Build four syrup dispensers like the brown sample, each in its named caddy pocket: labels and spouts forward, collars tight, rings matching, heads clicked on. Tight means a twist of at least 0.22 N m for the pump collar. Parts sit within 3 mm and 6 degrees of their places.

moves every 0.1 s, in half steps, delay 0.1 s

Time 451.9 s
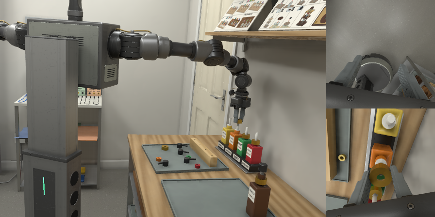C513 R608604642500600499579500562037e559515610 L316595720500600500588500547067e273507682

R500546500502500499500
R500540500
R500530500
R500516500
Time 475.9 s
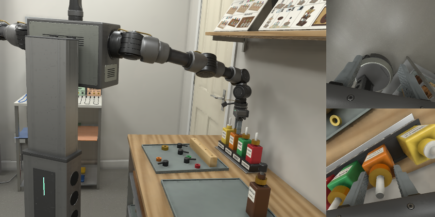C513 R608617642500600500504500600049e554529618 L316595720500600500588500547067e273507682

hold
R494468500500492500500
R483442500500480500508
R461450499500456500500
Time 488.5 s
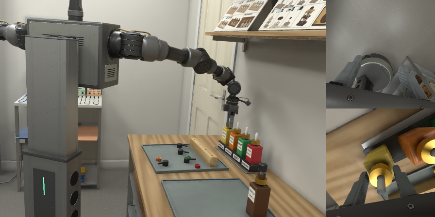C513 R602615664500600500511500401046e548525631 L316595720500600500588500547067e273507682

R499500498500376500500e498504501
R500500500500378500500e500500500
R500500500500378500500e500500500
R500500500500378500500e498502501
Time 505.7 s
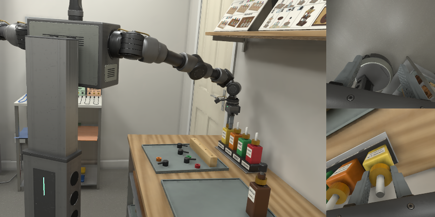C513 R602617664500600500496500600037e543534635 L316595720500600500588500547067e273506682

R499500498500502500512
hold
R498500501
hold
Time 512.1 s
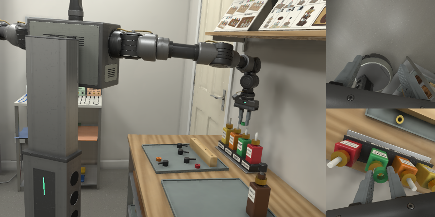C513 R610599620499600500428499569025e563515583 L316595720500600500588500547067e273506682

R518488502499502496500
hold
hold
R502502499
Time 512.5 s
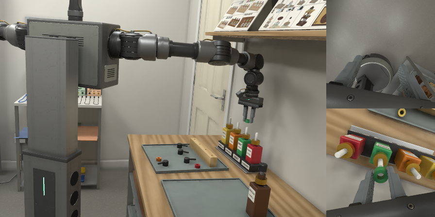C513 R614596620500600500430500571025e563513591 L316595720500600500588500547067e273507682

hold
R500510500
R500526500
R500536500
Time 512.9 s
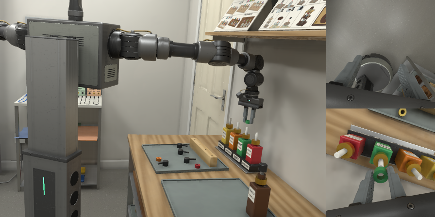C513 R614598620500600500430500571025e563514591 L316595720500600500588500547067e273507682

R500536500
R502536499
R500542500
R500542500
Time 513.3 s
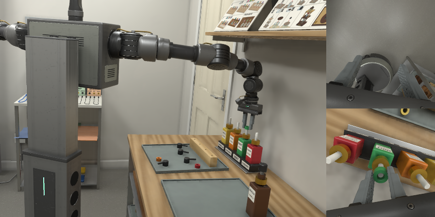C513 R614606620500600500430500571025e563518593 L316595720500600500588500547067e273507682

R500534500
R500520500
hold
R499504498
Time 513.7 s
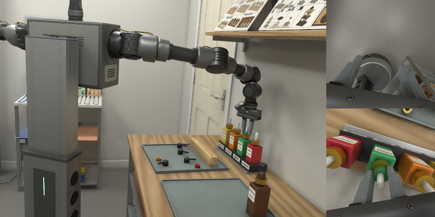C513 R614612620500600500430500571025e562521595 L316595720500600500588500547067e273507682

hold
hold
R502504499498500501515
hold
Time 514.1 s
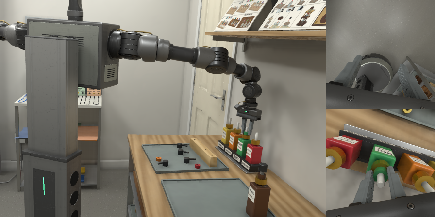C513 R614612620500600500430500571025e562522594 L316595720500600500588500547067e273507682

hold
hold
hold
hold
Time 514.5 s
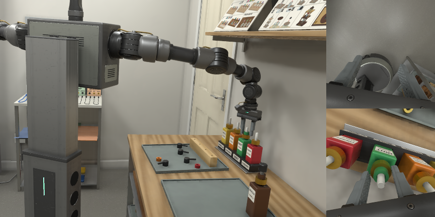C513 R614613620500600499430500571040e562522595 L316595720500600500588500547067e273507682

R498498501
R498494501
R496468495500492500500
R488446489502476499504
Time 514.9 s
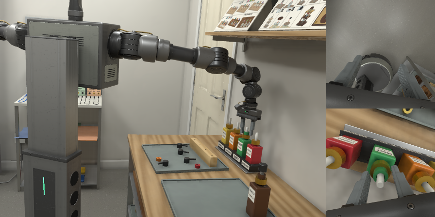C513 R614611620500600499429501571040e562522595 L316595720500600500588500547067e273507682

R471462476502444499500
R456498464500412500500
R448528459498396501500
R447542463499392503500
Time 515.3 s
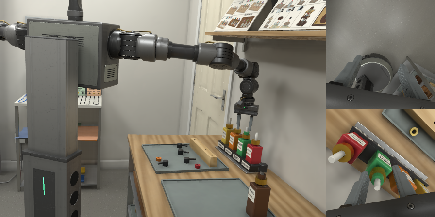C513 R607606615501600500405501531044e563516580 L315595720500600500588500547067e273507682

R446546472501392502500
R447546480501392502500
R445546489500392500500
R448548501500394500500
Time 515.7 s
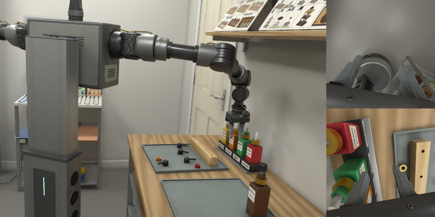C513 R596616610500600500411500455044e562517569 L316595720500600500588500547067e273507682

R447550512501392502500
R448550522501392502500e505504521
R450550532500394500500
R450546540502396499500
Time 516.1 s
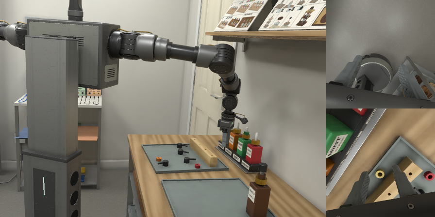C513 R585627612500600500467500406044e562518569 L316595720500600500588500547067e273507682

R456540532500412500500
R467530526500436500500
R484516514500464500500
hold
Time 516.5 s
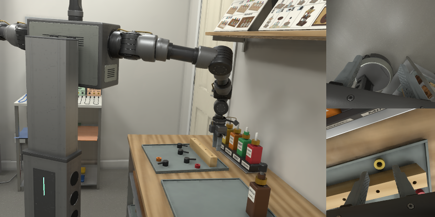C513 R577634619500600500523500403044e563521577 L316595720500600500588500547067e273507682

hold
hold
R500522500
R500546500
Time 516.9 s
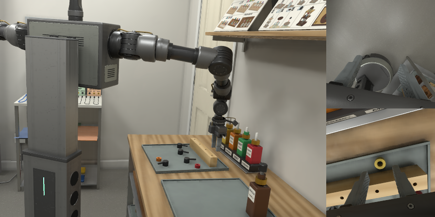C513 R577635619500600500525500403044e563521578 L316595720500600500588500547067e273507682

R500556500
R501550502
R498540501
R500528500
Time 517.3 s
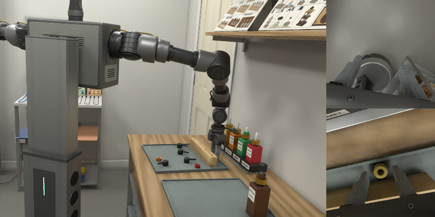C513 R577646619500600500525500403044e562526584 L316595720500600500588500547067e273507682

R500514500
hold
R500500500
R500500500500500500460
R500500500500500500460
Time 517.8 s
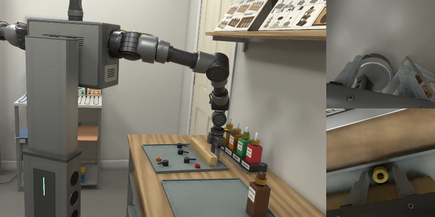C513 R577648619500600500525500403044e562528586 L316595720500600500588500547067e273507682

R500500500500500500460
R500500500500500500472
hold
hold
hold
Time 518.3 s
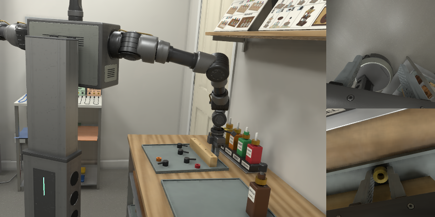C513 R577648619500600500525500403025e562528586 L316595720500600500588500547067e273507682

hold
R501468502
R504434505
R510412516500504500500
R517408530500506500500
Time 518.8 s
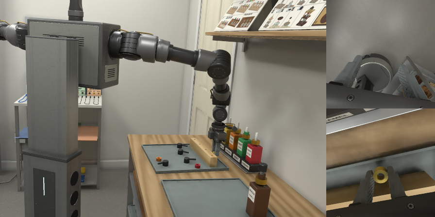C513 R578640620500600500525500403025e563525582 L316595720500600500588500547067e273507682

R529412553500510500500e504466518
R540418573499512503500
R548426585498514501500
R550430589498514501500
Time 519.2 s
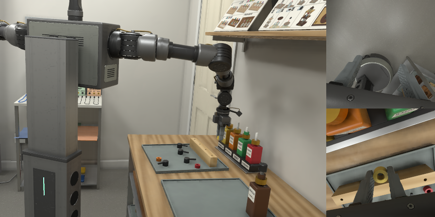C513 R584622632500600500518501402025e563518584 L316595720500600500588500547067e273507682

R550430589500514500500
R550430589499514498500
R549430587499516498500
R546434584499514498500
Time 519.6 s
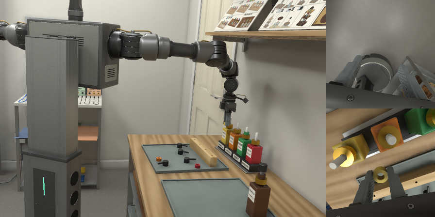C513 R594608650500600500508500400025e561514602 L316595720500600500588500547067e273507682

R539444571500512500500
R531460553499510498500e442516620
R519476530e460514573
R508490510
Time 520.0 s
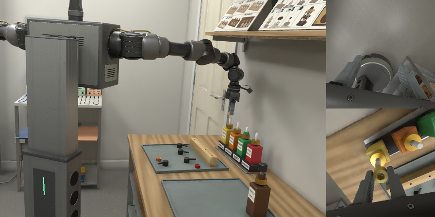C513 R601598662499600500500500400025e551515628 L316595720500600500588500547067e273507682

hold
hold
hold
hold
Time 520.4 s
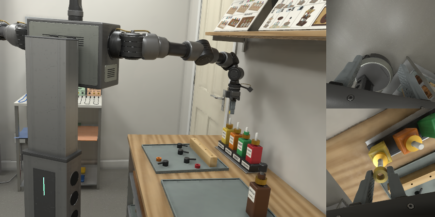C513 R602596664500600500499500400025e549515631 L316595719500600500588500547067e273507682

R499500503
hold
R500500500
hold
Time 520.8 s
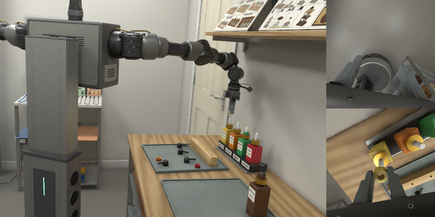C513 R602597664500600500499500400025e549515631 L316595720500600500588500547067e273507682

hold
hold
R500518500
R500536500
R500540500
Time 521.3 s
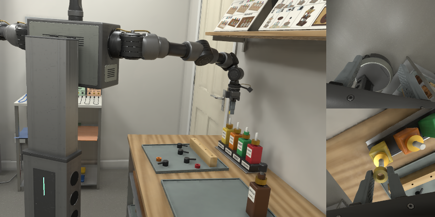C513 R602598664500600500499500400025e549516632 L316595720500600500588500547067e273507682

R502534499
R502538499
R500544500
R500540500
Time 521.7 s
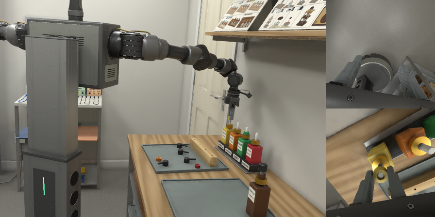C513 R602605664500600500499500400025e547522633 L316595720500600500588500547067e273507682

R500530500
hold
R500504500
hold
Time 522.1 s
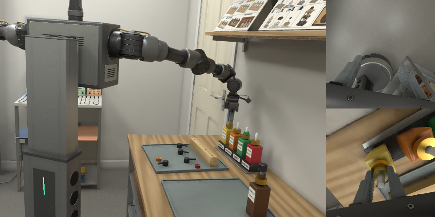C513 R602612664500600500499500400025e546527633 L316595720500600500588500547067e273507682

hold
R500502500501500502515
hold
hold
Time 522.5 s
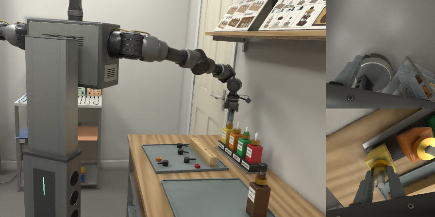C513 R602612664500600500499500400029e546527633 L316595720500600500588500547067e273507682

hold
hold
hold
R500500500
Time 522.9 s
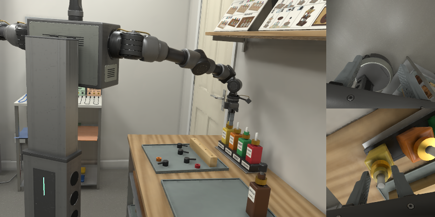C513 R602612664500600500499500400040e546527633 L316595720500600500588500547067e273507682

R500496500
R492474494
R480454486500498500504
R461464473498494501500
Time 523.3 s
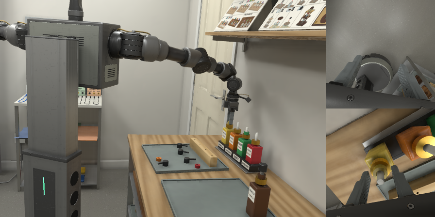C513 R602611664500600500499500400040e547525632 L316595720500600500588500547067e273507682

R450490466498490501500
R446506466500490500500
R438516462500490500500
R420524453500488500500
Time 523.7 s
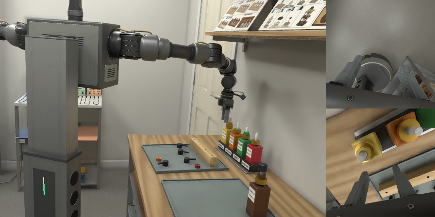C513 R591607657500600500505500400044e558517613 L316595719500600500588500547067e273507682

R404530442501486502500
R395532435501484502500
R394534431501484502500
R392536432501484502500
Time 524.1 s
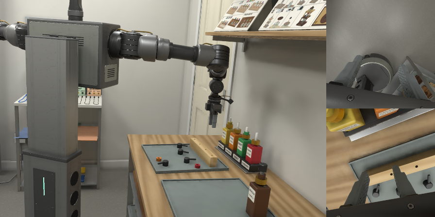C513 R572613645501600500516500401044e562518593 L316595720500600500588500547067e273507682

R392536433499484503500
R392536433499482503500
R392536433499482503500
R392536432499484503500
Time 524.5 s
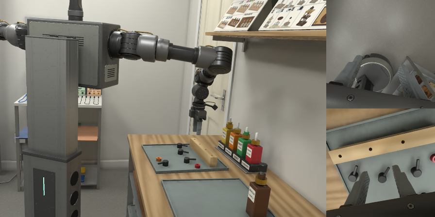C513 R550620631501600500528500404044e563520581 L316595720500600500588500547067e273507682

R392534433501484502500
R392536433501484502500
R394534433501484502500
R395534435499484503500
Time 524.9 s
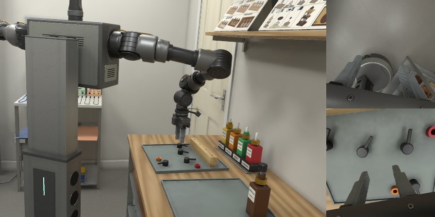C513 R528628618501600500539500408044e563524579 L316595720500600500588500547067e273507682

R397532436498484501500
R415526449500486500500
R436520463501490502500
R465510478
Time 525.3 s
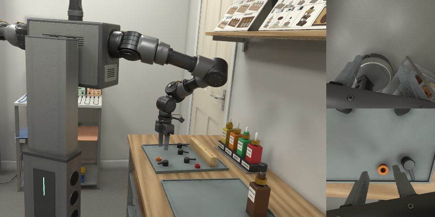C513 R508634606500600500548500412044e561534584 L316595720500600500588500547067e273507682

R490504491500498500500
R500500500
hold
hold
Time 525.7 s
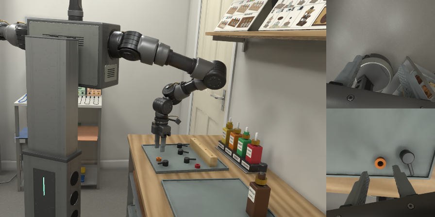C513 R506634604500600500549500413044e560537586 L316595720500600500588500547067e273507682

R500524500
R500546500
R502556499
R503550501
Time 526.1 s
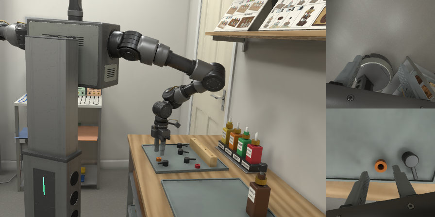C513 R505641604500600500549500413044e559539586 L316595720500600500588500547067e273507682

R500538500e494516506
R498528501
R500514500
hold
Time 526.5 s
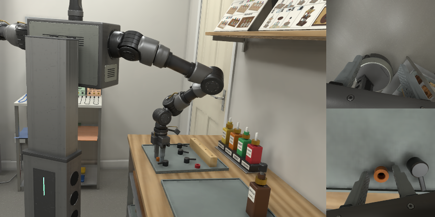C513 R506648604500600500549500413044e558543587 L316595720500600500588500547067e273507682

hold
R500500500500500500460
R498500501500500500460
R499500503500500500460
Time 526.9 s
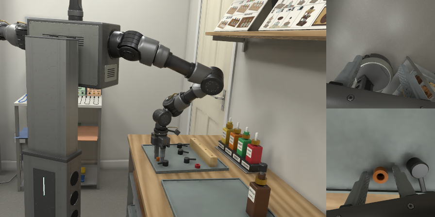C513 R506649604500600500549500413044e558543586 L316595720500600500588500547067e273507682

R500498500500500500462
hold
hold
R500500500
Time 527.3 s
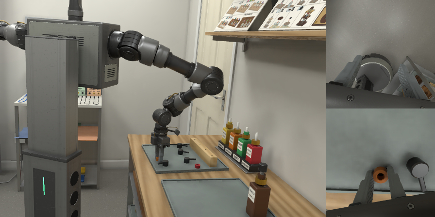C513 R506648604500600500549500413025e558543587 L316595720500600500588500547067e273507682

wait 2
R512470504500504500500
R529442511500508500500
R565436524500518500500
R594446533498528501500
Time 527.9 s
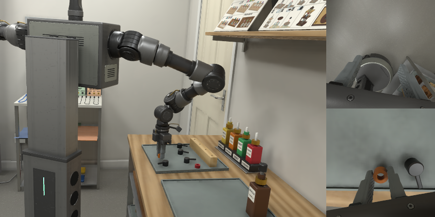C513 R508642605500600501547500412025e559539585 L316595720500600500588500547067e273507682

R611450540498534501500
R612452542500532500500
R614452541500532500500
R612450542500532500500
